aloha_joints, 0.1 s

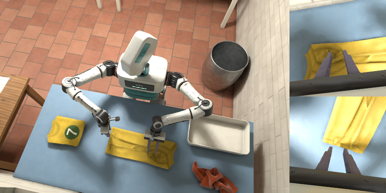R joints 116 39 -104 105 104 -83 -37, 463 -156 73, 12 3 -99, 97 19 13, 38. L joints 120 41 -111 114 -100 71 75, 533 163 91, 52 0 -85, 0 -100 0, 38. Torso joints 208. Base. Camera 785 152 1536, -40 -7 -91, -19 98 1
[2.101, 0.713, -1.935, 1.988, -1.745, 1.238, 1.310, 0.29, 2.023, 0.687, -1.824, 1.840, 1.818, -1.440, -0.653, 0.30, 0.208, 0.000, 0.000, 0.000]

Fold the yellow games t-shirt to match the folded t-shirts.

[2.084, 0.639, -1.913, 1.938, -1.724, 1.244, 1.333, 0.29, 2.044, 0.699, -1.835, 1.889, 1.801, -1.421, -0.487, 0.30, 0.208, 0.000, 0.000, 0.000]
